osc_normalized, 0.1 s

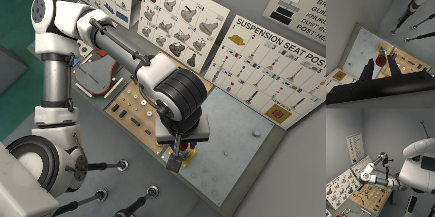R 469 -207 313, -18 -16 -97, -64 77 -1, 38. Base. Camera 423 -233 790, 19 26 -95, 60 -80 -9

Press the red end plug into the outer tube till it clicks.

[-0.002, 0.005, 0.020, 0.051, -0.060, -0.003, 1.00, 0.000, 0.000, 0.000]
